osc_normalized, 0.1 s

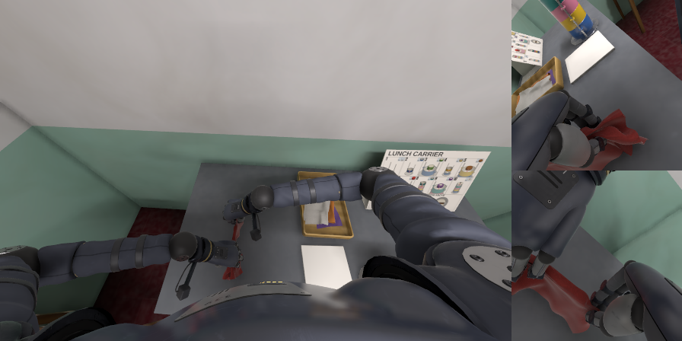R 357 29 127, 4 -5 -100, 19 98 -4, 0, tips 14 38 125, 20 53 126, 4 50 126, -12 47 122, -27 49 110. L 220 65 101, 0 -1 -100, 18 98 0, 0, tips 16 -44 122, 21 -58 126, 4 -57 125, -12 -53 122, -28 -55 109. Base. Head -9 54. Camera 122 -11 784, 58 -9 -81, -15 -99 0

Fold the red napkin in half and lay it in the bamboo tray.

[0.018, -0.025, 0.022, 0.013, 0.001, -0.021, 1.00, 0.000, 0.000, 0.000, 0.000, 0.000, 0.000, 0.000, 0.000, 0.000, 0.000, 0.000, 0.000, 0.000, 0.000, 0.000, 0.011, -0.024, 0.048, 0.000, 0.000, 0.000, 1.00, 0.000, 0.000, 0.000, 0.000, 0.000, 0.000, 0.000, 0.000, 0.000, 0.000, 0.000, 0.000, 0.000, 0.000, 0.000, 0.000, 0.000, 0.000, 0.000, 0.000]
